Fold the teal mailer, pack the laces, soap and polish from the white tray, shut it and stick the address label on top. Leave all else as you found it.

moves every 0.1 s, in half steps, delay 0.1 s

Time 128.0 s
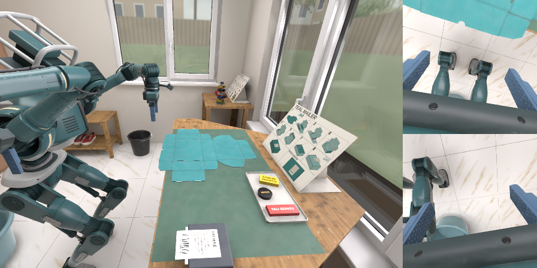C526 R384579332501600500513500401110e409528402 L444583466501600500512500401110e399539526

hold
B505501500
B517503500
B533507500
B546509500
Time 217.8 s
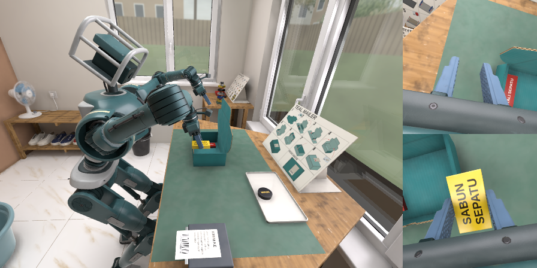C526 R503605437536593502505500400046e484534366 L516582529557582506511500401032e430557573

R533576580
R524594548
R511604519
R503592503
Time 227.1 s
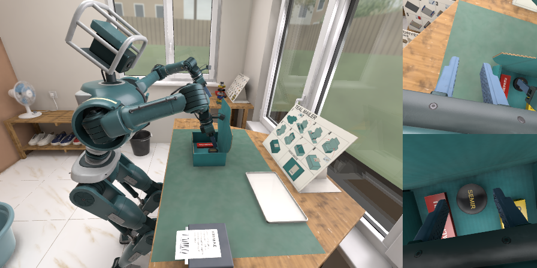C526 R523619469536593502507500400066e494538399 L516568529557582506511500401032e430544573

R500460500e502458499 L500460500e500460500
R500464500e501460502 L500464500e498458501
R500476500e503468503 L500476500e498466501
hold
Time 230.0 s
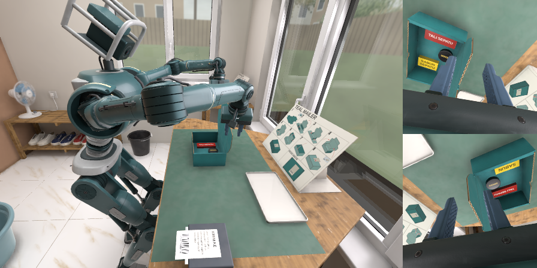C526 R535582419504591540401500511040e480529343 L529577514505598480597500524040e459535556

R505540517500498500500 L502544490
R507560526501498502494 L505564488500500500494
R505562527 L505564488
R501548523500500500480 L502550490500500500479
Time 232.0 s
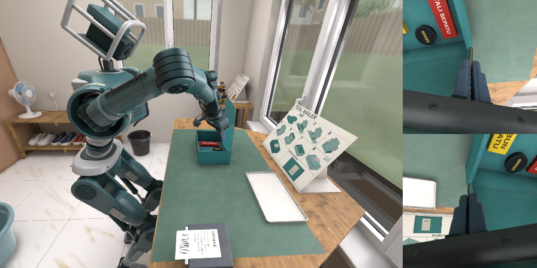C526 R529596439538591516462500592002e485514366 L525593503521598496522500598002e459535556

R521508543501558492500e521498588 L523510480499438490500
R522512537502540485500 L519514489500454484500
R518520527503524476500 L513520497500472476500
R513526518502510469500e515520532 L507526502502486469500
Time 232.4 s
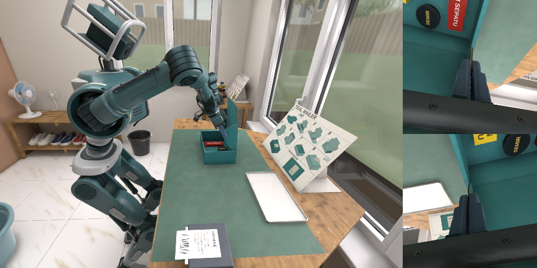C526 R533598446551586504494499600002e488513381 L528594500533594504487500599002e461533553

R511530512502502463500e521538518 L504530507502494463500
R509534511503498460500e526554512 L504534507504496462500
R511536509504496459500e524556519 L501538507504498459500
R511538509503494458500e522556526 L499540508507502459500
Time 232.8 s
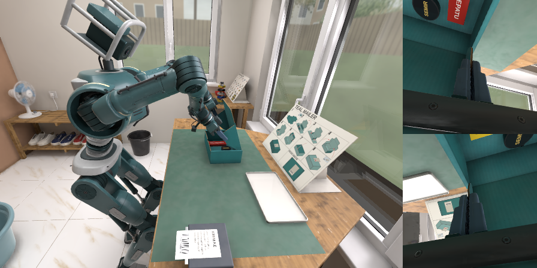C526 R534604447574567506494498600002e492523384 L529600502559581507484502599002e457538558

R511536506501494462500e519552531 L501538507508504464500
R508532506501494467500e515548532 L502536506506502468500
R507528505500496473500e512544526 L501530504506502473500
R501522504503498479500e508538522 L497524503504500480520
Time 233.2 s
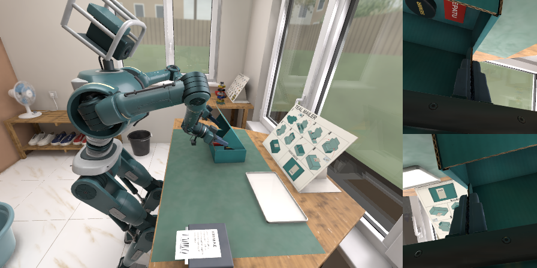C526 R536611448589545509490499600002e496533391 L528607503578562509487502599002e455546561

R497514503501498489500e503518516 L497514500502500490500
R498506501500498497500e501506504
L502500499
L498500501501500502520
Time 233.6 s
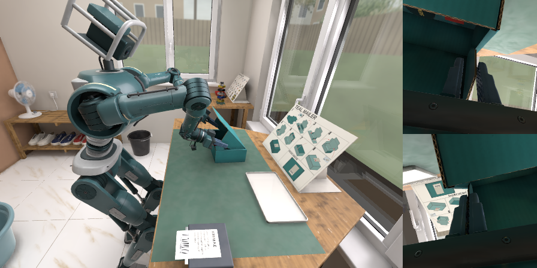C526 R536612448591540510490499599002e496536393 L528608503580559510487501599022e456548561

L473480505503508516500
L441452509508518536500
L441434520516536539500
L460438530525552534530
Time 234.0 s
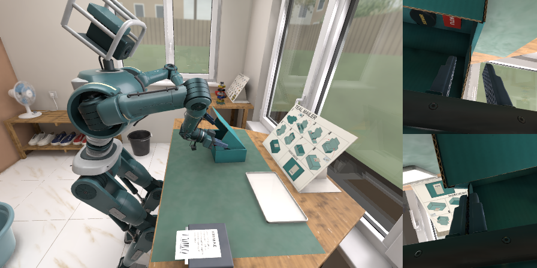C526 R536612448591540510490499599002e496536393 L519600505569572504501494600040e447539566

L484436530528562532500
L503426516529566530500
L518420503528570529500
L523418496529572530500
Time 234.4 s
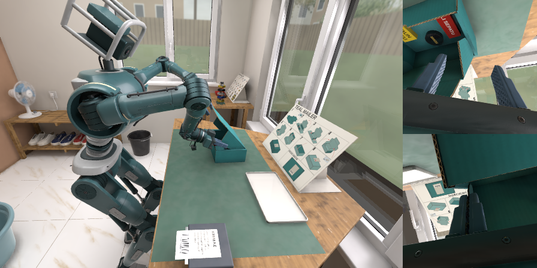C526 R536612448591540510490499599002e496536393 L518585509550586492548479585070e440529567

L530424482529572530510e549448449
L538440461531570529500
L549462444531568529500
L560476432531568529500
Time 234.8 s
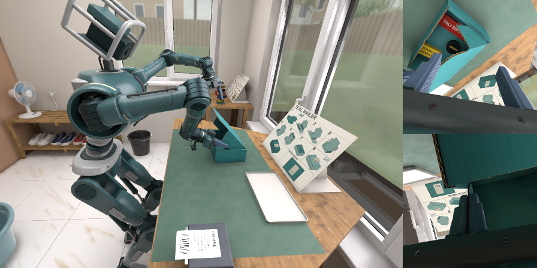C526 R536612448591540510490499599002e496536392 L526572502526596493587480546080e454520553

L563496421524558524496
L560518413517542517500
L544526432511526509500
L522514465505512503500
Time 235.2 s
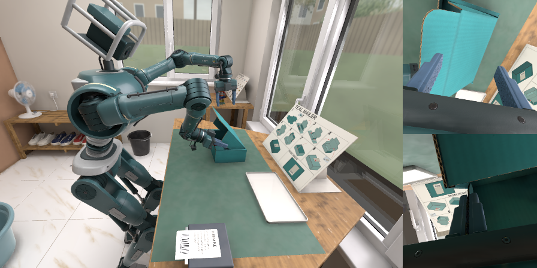C526 R536612448591540510490499599002e496536393 L538574486510599501599490513076e472521530

hold
L501500502
hold
hold
hold
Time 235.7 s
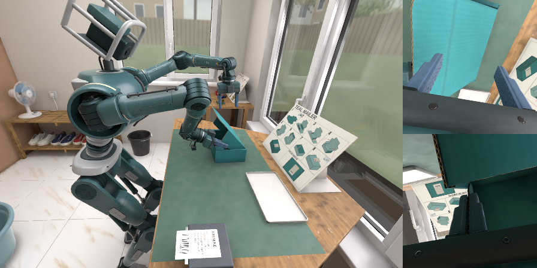C526 R536612448591540510490499599002e496536392 L539574485510599501599490512076e473522528

hold
hold
L501500502
L503500503
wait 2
L500500500
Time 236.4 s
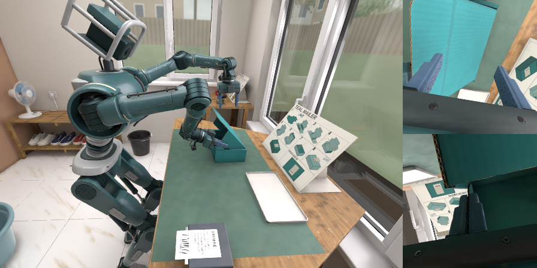C526 R536612448591540510490499599002e496536392 L539574485510599501599489512076e473522529

hold
L486516499
L459542501502502496500
L449558502501502492500e477498547
L460550500499502490500
